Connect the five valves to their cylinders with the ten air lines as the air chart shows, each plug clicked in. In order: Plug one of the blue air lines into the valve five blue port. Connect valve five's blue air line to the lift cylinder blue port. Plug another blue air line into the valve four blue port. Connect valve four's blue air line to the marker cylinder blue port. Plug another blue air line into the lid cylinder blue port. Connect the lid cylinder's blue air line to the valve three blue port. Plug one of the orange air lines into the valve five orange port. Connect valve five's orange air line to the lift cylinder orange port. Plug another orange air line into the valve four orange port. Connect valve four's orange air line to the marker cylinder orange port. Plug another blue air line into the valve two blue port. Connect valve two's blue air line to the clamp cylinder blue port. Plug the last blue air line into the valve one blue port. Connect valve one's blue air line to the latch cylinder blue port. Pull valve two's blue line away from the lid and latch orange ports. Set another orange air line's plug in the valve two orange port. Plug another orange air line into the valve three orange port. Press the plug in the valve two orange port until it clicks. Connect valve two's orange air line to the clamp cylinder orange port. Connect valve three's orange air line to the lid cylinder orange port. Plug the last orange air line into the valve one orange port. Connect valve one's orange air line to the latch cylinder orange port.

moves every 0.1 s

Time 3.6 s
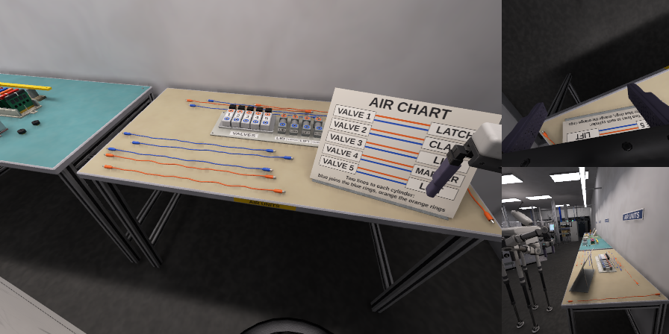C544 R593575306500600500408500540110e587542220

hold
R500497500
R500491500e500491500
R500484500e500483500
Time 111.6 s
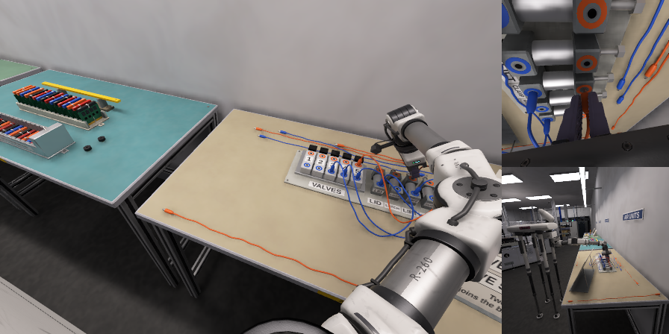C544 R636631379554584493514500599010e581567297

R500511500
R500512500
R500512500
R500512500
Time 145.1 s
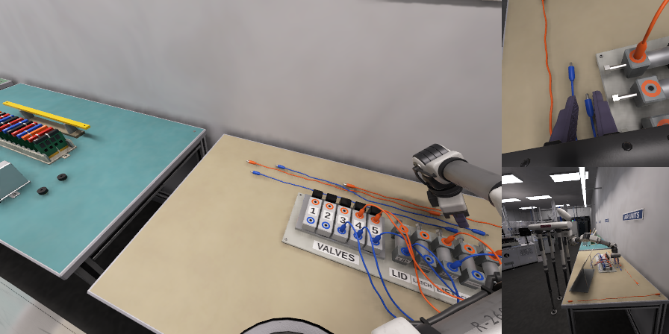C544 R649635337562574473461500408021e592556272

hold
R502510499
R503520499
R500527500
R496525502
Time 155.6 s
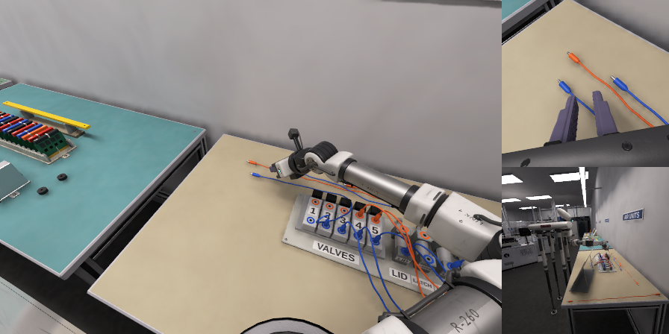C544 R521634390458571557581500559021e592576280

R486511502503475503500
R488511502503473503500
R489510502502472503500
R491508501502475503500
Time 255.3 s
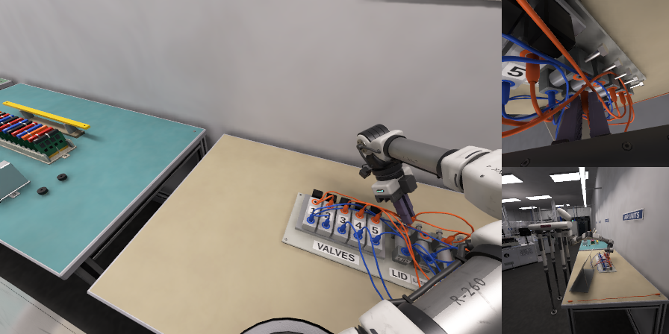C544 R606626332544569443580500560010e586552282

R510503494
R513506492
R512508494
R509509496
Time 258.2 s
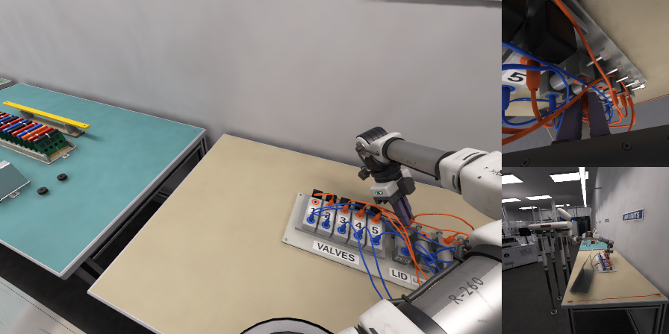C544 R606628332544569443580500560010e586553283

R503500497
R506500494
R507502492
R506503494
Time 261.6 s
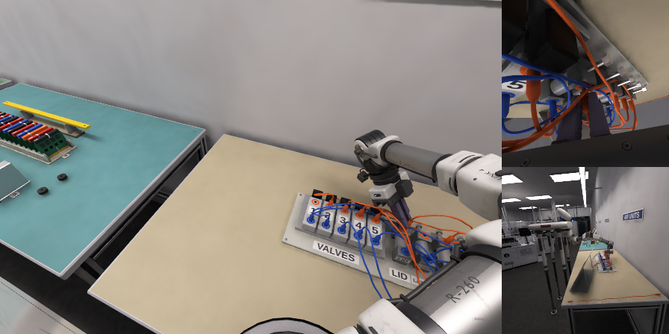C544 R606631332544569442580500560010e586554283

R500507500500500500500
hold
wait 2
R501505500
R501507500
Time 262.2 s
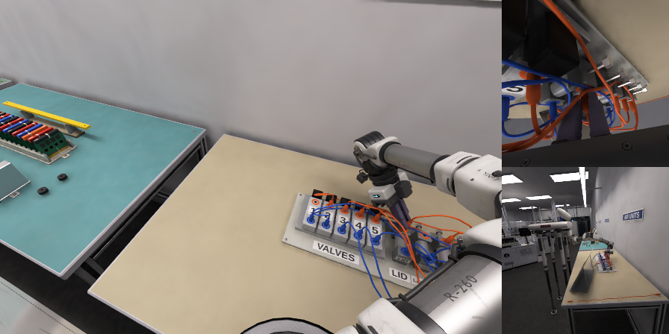C544 R606631332544568442580500560010e587555284

R501510501
R501512501
R501513501
hold
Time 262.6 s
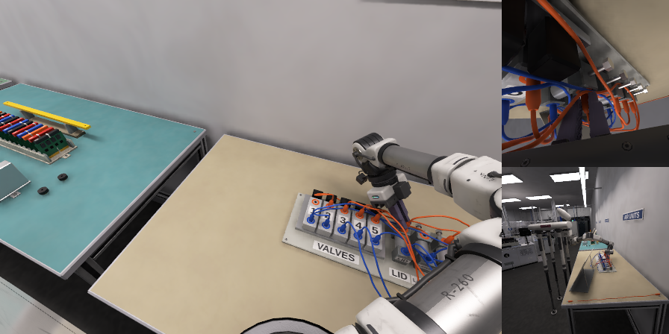C543 R606633333544568441580499560010e587556285

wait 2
R501513500
R501516500
hold
R501516501
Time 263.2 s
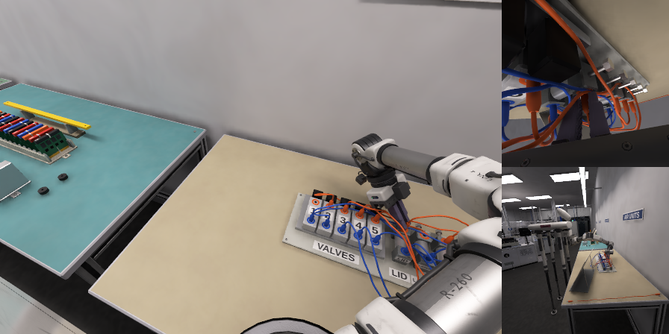C543 R606633333545567441580499560010e587556286

hold
hold
R501508501
R501500501
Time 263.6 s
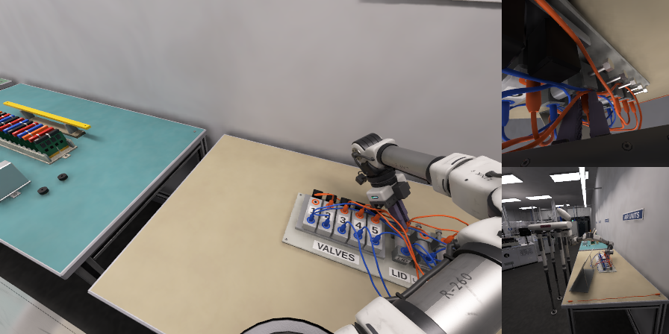C543 R606632333544568441580499560010e586556285

R501499501
hold
R500500501
hold
hold
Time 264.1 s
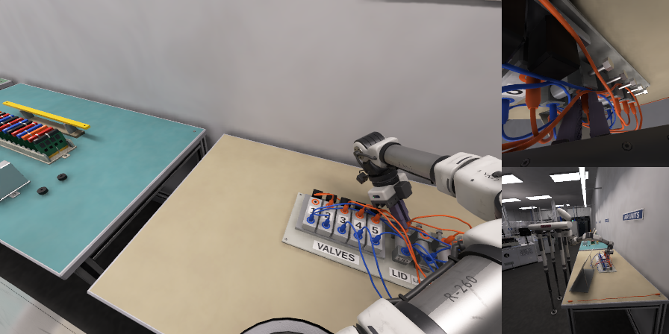C544 R605632332544569442580500560010e586555284

R500503501
R501506501
R501509501
R501511501
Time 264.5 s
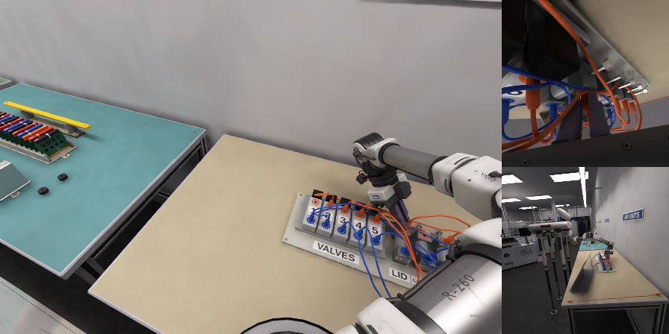C543 R606633333544568442580499560010e587556285

hold
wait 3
R501513501
R501516501
hold
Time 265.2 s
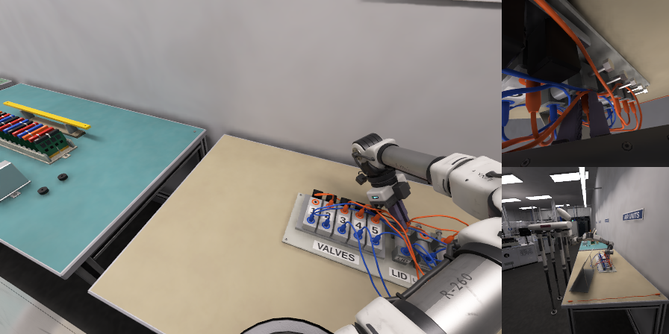C543 R606633333545567441580499560010e587556286

hold
R501516500
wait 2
R501508501
R500502501
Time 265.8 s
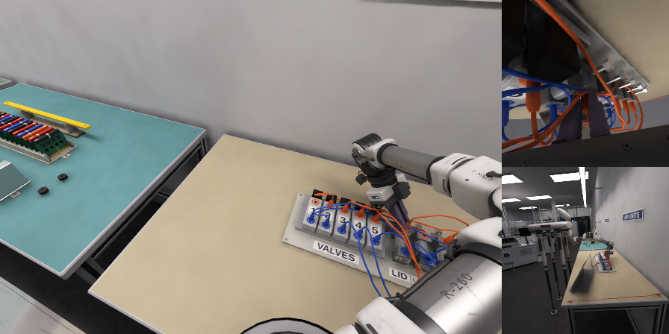C543 R606633333544568442580499560010e586556285

R500501501
hold
hold
R500500500500500500500
hold
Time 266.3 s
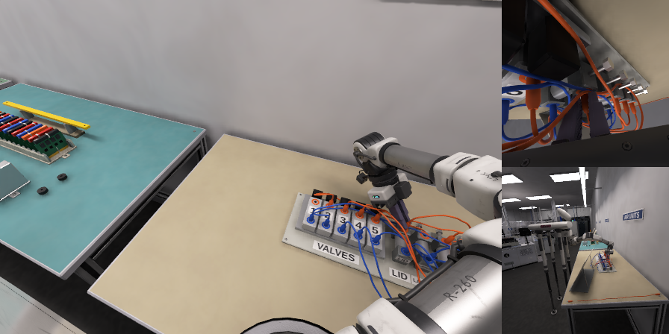C544 R606632332544569442580500560010e586555284

hold
hold
R500501500500500500511
R500501501
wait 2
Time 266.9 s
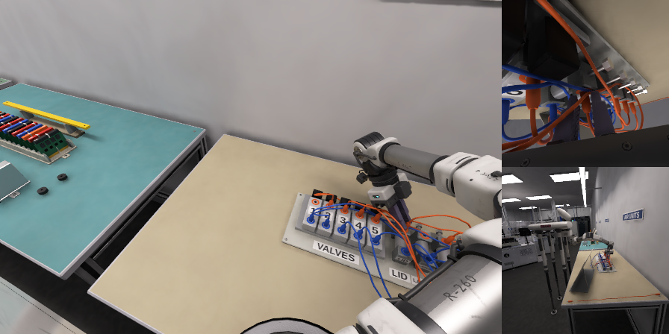C544 R606632332544569442580499560021e586555284

hold
R499501500
hold
hold
hold
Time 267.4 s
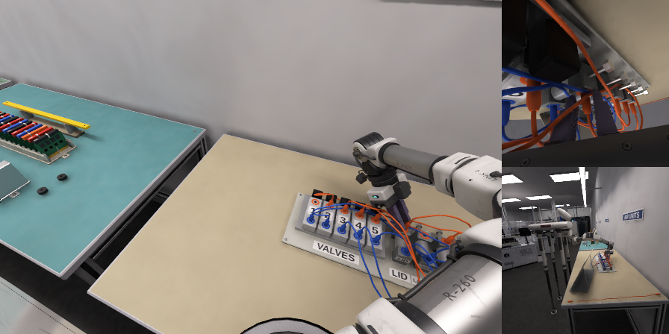C544 R605633332544569442580500560021e586555284

hold
R499496502501499501500
R496485506504499503500
R496471509507496506500
R500459510511487510500
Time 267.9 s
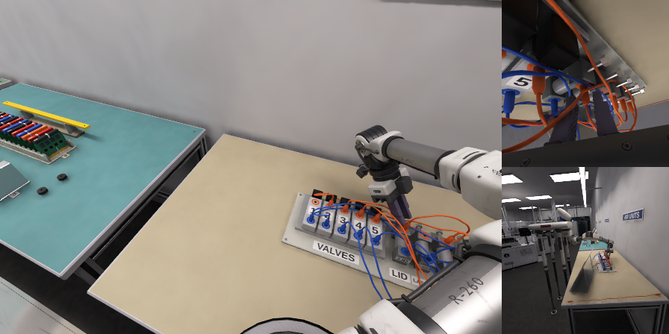C544 R604627334542573446579500562021e586551282

R508455506513477513500
R516459497514469516500e513482435
R521468488512466518500e516498425
R521478480510464520500e518520424
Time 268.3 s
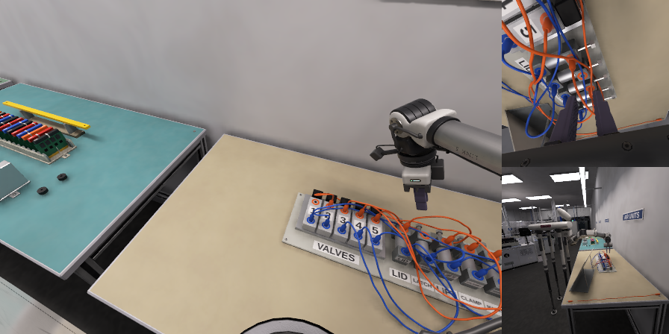C544 R609611334539589477550501587021e591544259

R516486476508463521500e515530431
R509494473505463522500e510532441
R502500474502466521500e504522457
R496504478500473518500e500512472
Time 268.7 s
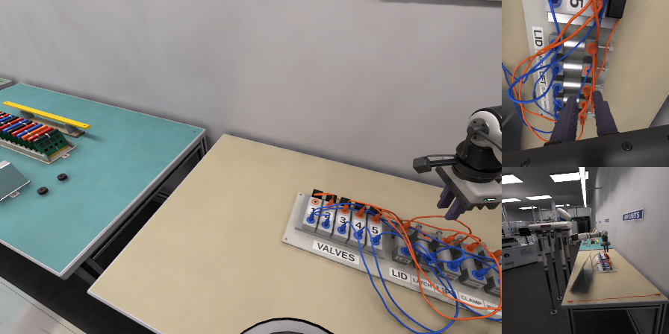C544 R613607324516599499501501600021e595554235

R494504485499482513500
R496503492499491507500
hold
R500501500
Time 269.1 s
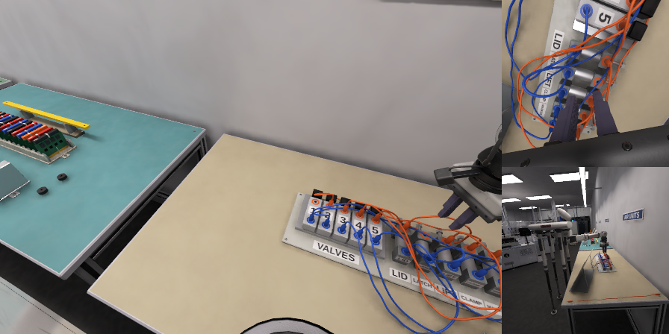C544 R612608320504600500484501599021e595556231

hold
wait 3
B500498500
B499496500
B498492500
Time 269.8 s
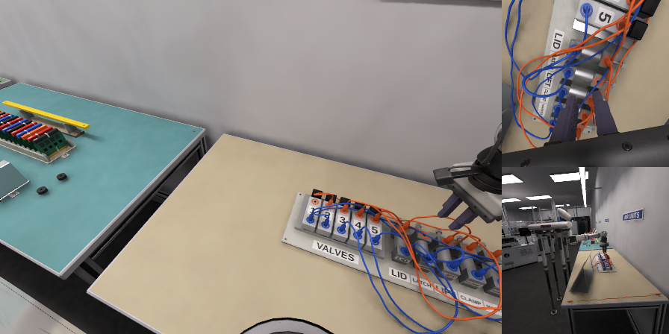C544 R612608320504600500485501599021e595556231

B498490500
B497487500
B497485500
B496482500
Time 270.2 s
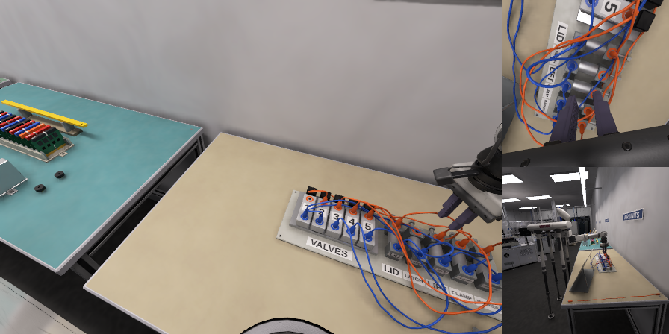C544 R612609320504600500485501599021e595556231

B496479500
B495477500
B494474500
B494472500
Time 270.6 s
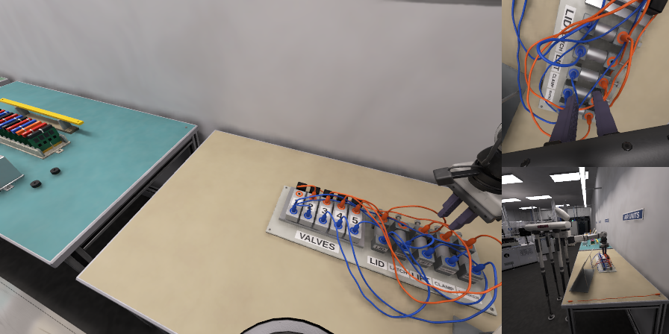C544 R612609320504600500485501599021e595556231

B493470500
B493468500
B493466500
B493463500
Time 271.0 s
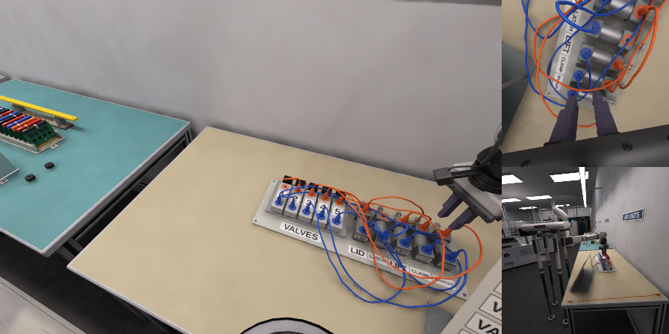C544 R612609320504600500485501599021e596556230

B492461500
B491460501
B491459501
B490457500
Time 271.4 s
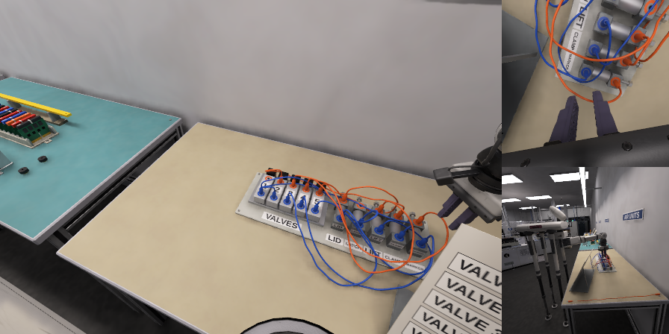C544 R612609320504600500485501599021e595556231

B490455500
B490454500
B490453500
B490453500
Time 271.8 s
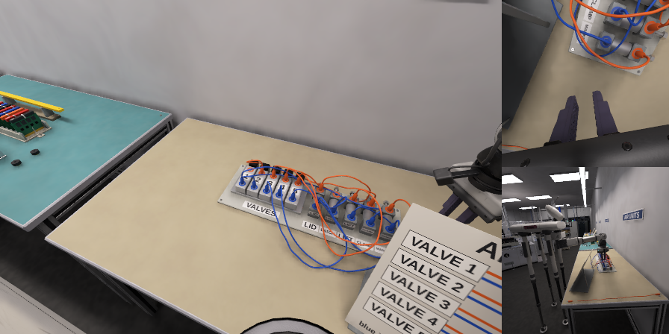C544 R612609320504600500485501599021e595556231

B490452500
B490451500
B489450500
B489450500
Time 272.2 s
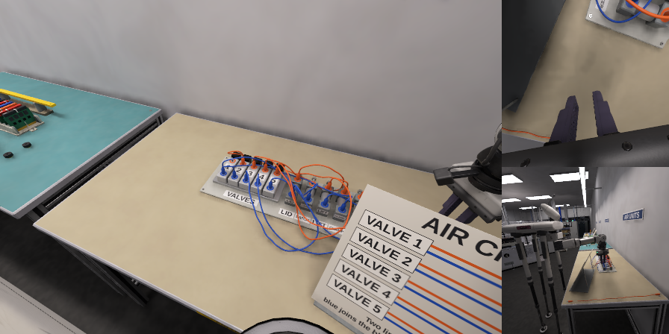C544 R612609320504600500485501599021e595556231

B489450500
B489450500
B489450501
B489451501
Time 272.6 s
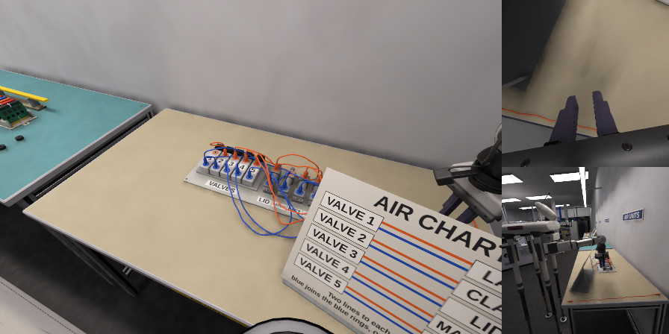C544 R612609320504600500485501599021e597556229

B490451500
B490452500
B490452500
B490453500
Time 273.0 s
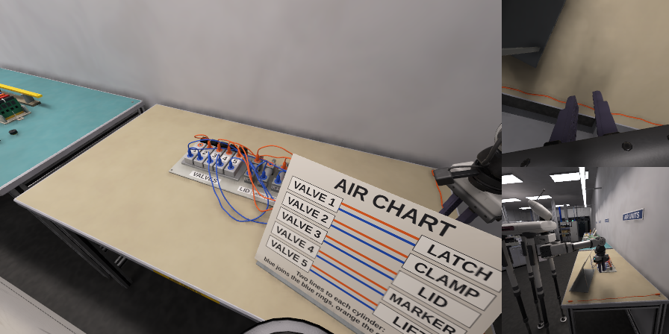C544 R612609320504600500485501599021e594556231

B490454500
B490456500
B491457500
B491459500
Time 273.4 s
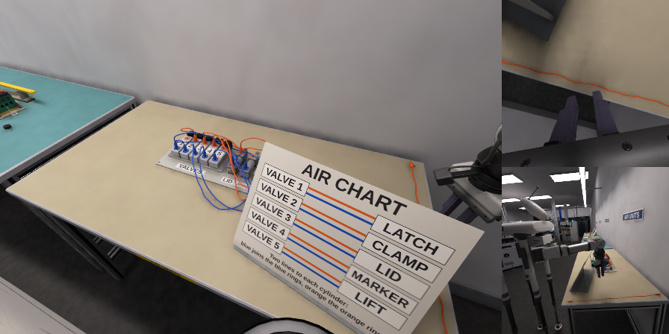C544 R612609320504600500485501599021e595556231

B491460500
B491462500
B492463500
B493465501
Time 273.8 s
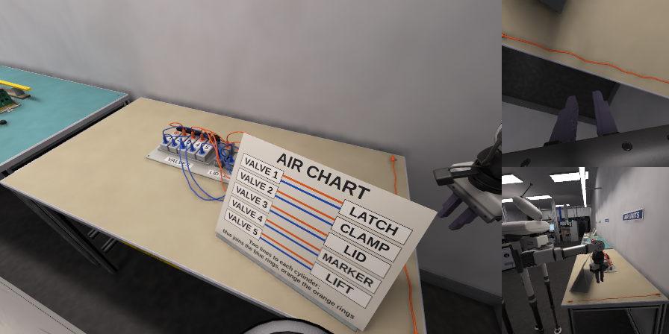C544 R612609320504600500485501599021e595556231

B494468501
B494470500
B494472500
B494474500
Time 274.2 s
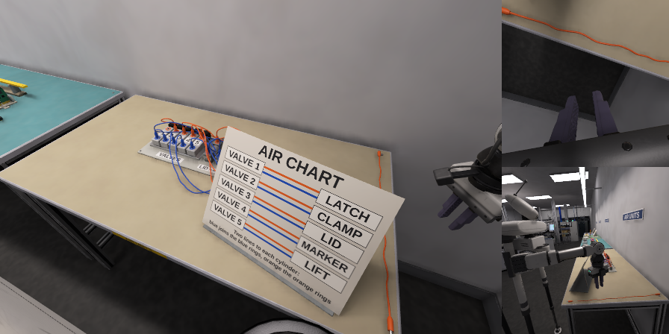C544 R612609320504600500485501599021e595556231

B495477500
B495480500
B496482500
B497485500
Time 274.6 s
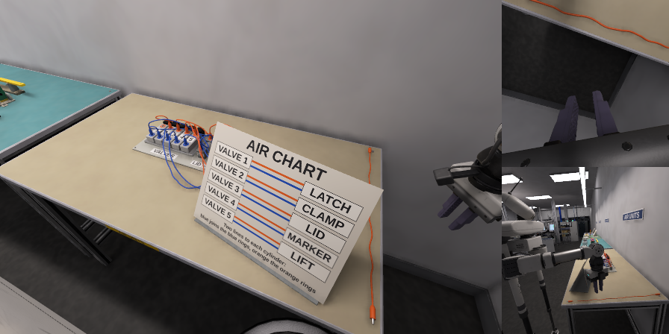C544 R612609320504600500485501599021e595556230

B498487500
B498490500
B498492500
hold
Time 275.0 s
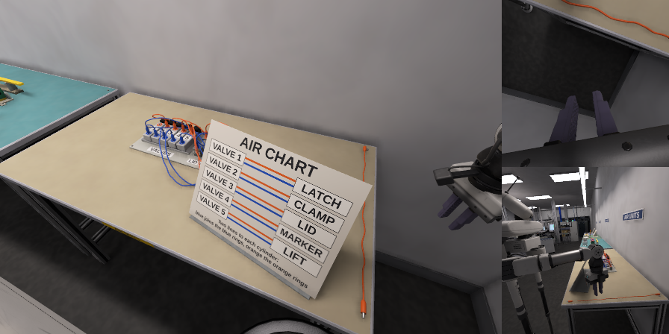C544 R612609320504600500485501599021e595556231

hold
hold
hold
hold
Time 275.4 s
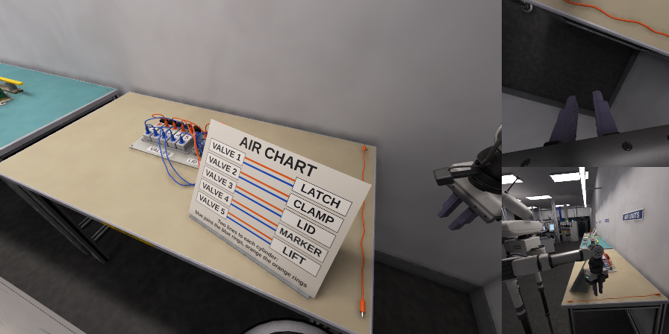C544 R612609320504600500485501599021e595556231

R500499499500499500500
R501494497500496502500
R501489494499490506500
R500495489496480511500
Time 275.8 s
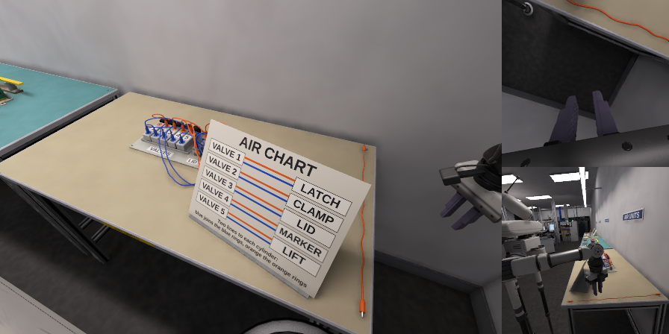C544 R612606319501600500479501598021e595556230

R495507485493471516500
R482522481490466519500e503507509
R468531478488466520500e501498510
R456535476486469518500e500495510
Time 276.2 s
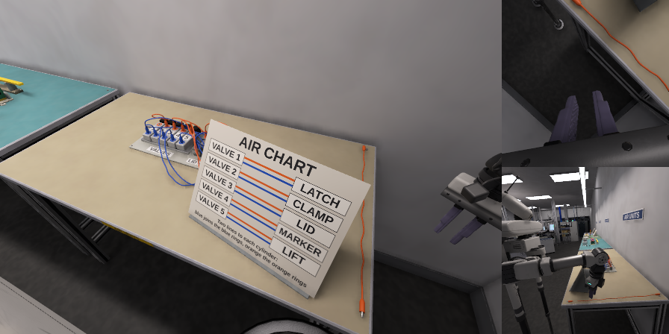C544 R605613311480597483439501580021e595559233

R450537477485473516500e502502514
R447536479484476514500e502500521
R446535480483478512500e503505527
R448533481481480511500e502504535
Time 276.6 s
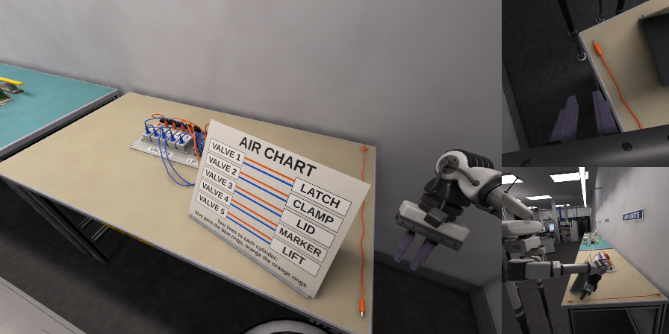C544 R585628303472585455415501553021e596559241

R451531483480483511500e501506541
R465524487481490509500e500508538
R478517492485496507500e499508530
R491508496491500504500e499504516
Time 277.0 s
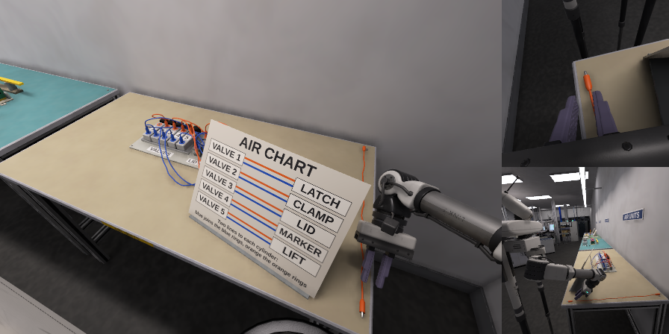C544 R570638297472566431408501539021e596562256

hold
R500500500
hold
hold
hold
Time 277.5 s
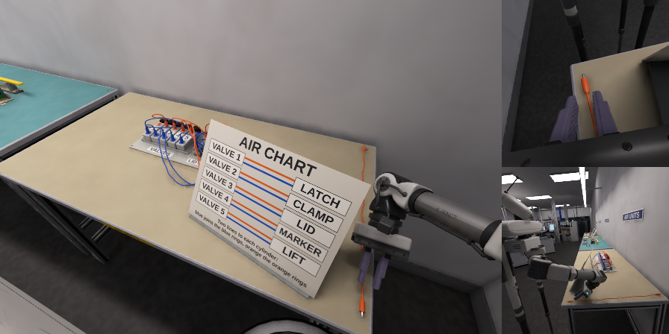C544 R569638297471564429408501539021e596562257

hold
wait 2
R495503490500498500500
R491506479500497500500
R490513476500497500500
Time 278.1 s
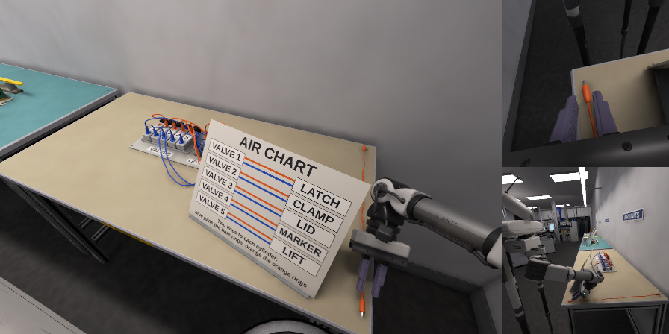C544 R567640292472564428407501536021e597562255

R493519481500498500500
R496517490
R499510497
hold
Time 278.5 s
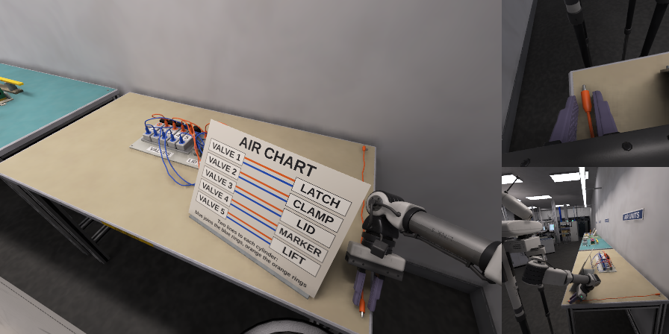C544 R565646288473564428406501535021e597565252

R500501500
hold
hold
R500501500500500500479
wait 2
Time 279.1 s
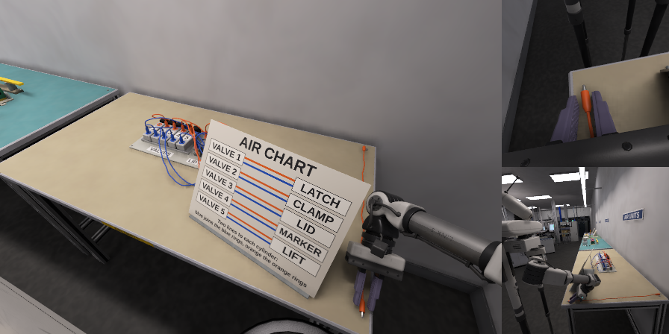C544 R565646288473564428406501535012e597566253

R500501500
hold
hold
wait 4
R500494500
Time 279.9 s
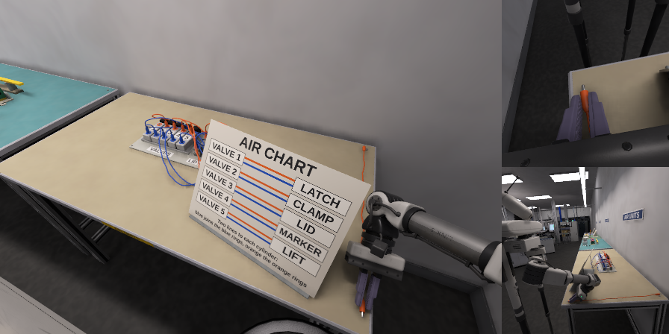C544 R565646288473564428406501535010e597566253

R500484500500501500500
R501468501502503499500e496476490
R503454503504506498500e493465483
R506446508508508496500e490459478
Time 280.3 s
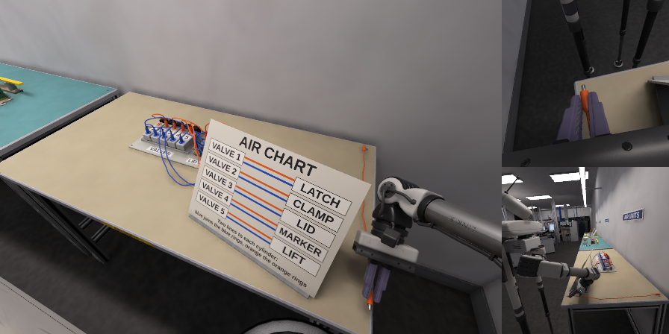C544 R566631289471567432408501540010e596557249

R510445514512509494500
R514448522516510492500
R517452530518510490500e492483477
R518456537519511489500e494489484
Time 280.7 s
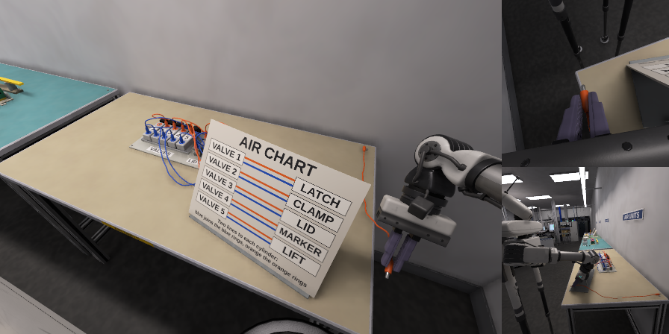C544 R571613297472582450414501551010e591544239

R519461543520511488500e498497492
R518465548520511486500e500498500
R517470551520511485500e500498507
R515474554519511484500e501500514
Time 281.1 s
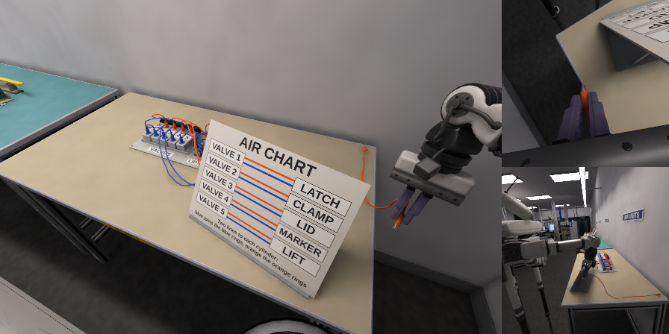C544 R578599315483596478423501564010e591543238

R513478556519510483500e502502519
R510481558518510483500e504507525
R508483559518510482500e501503529
R505486561517510482500e500505536
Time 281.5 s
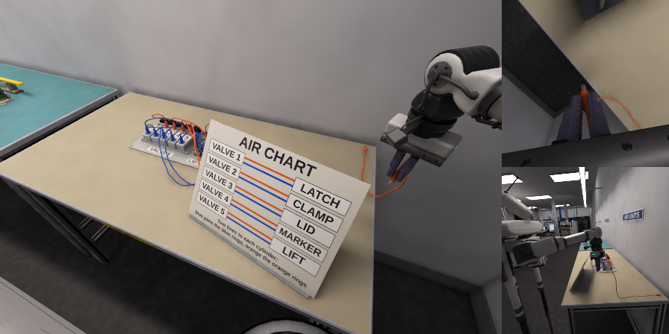C544 R583590341508600506435501576010e592544247

R503488562516510481500e500508540
R500491562515510480500e497508545
R498494562515510479500e491501548
R495496563514510480500e488505553
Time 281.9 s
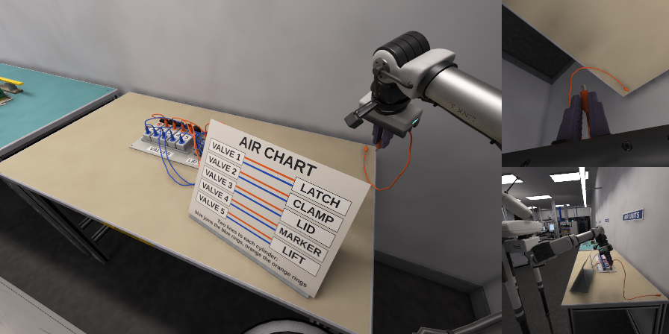C544 R583586365536591522446501584010e590546265

R493498563513510480500e483504557
R491501562510510483500
R491502561507510487500
R491503554504508492500
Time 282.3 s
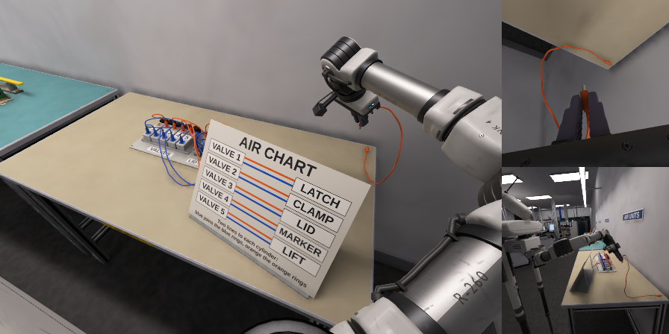C544 R580586390556579525459500591010e581546288

R493504543502506495500
R496504527501504498500
R498502512
hold
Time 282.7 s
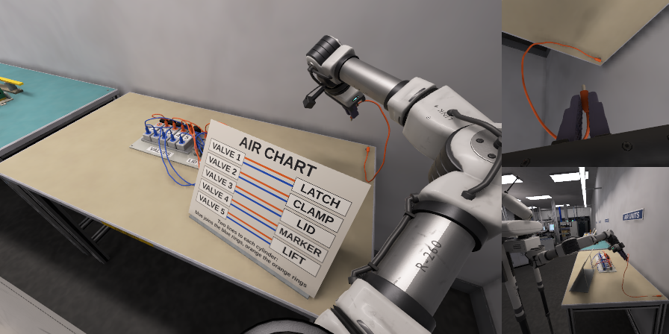C544 R578587399560577524464500593010e573548300

hold
hold
hold
hold
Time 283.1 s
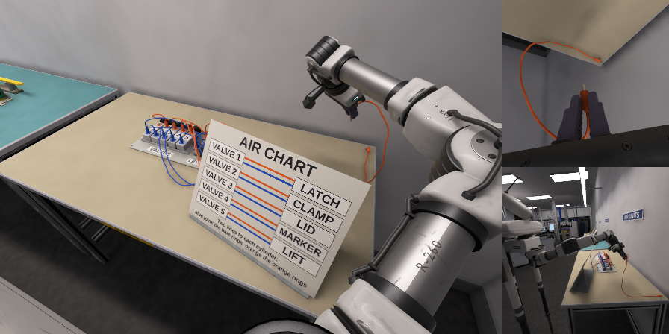C544 R578587399560577524463500593010e573548300

hold
hold
hold
hold
